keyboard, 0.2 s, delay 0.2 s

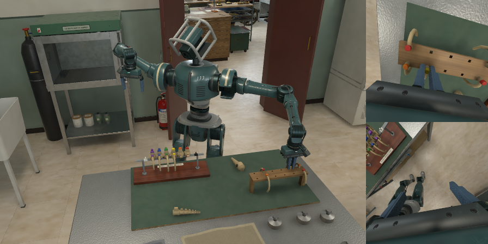R -316 665 1608, 0 100 0, -93 0 36, 110. L 517 952 1206, 0 100 0, -99 0 -16, 12. Base. Camera 1079, -2 49 87, 100 3 0

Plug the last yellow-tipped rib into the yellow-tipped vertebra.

L> r15 x12
